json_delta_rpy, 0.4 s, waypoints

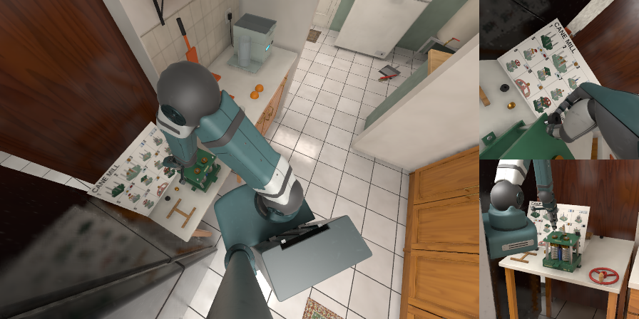R 395 327 201, 13 -7 -99, 58 81 2, 12, tips 16 28 124, 16 65 126, 6 45 63. Base. Camera -2 151 929, 41 -15 -90, -35 -94 0

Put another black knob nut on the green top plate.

{"arm": {"position": {"x": 0.3, "y": 0.4, "z": -12.1}, "rotation": {"roll": 0.0, "pitch": -0.1, "yaw": 0.0}, "grip": 0.00, "thumb": {"thumb_x": 0.7, "thumb_y": 11.6, "thumb_z": -2.8}, "index": {"index_x": 1.4, "index_y": -11.4, "index_z": -3.0}, "middle": {"middle_x": 0.0, "middle_y": 0.0, "middle_z": -0.1}}, "base": {"forward": -0.1, "left": 0.0, "turn_left": 0.0}}
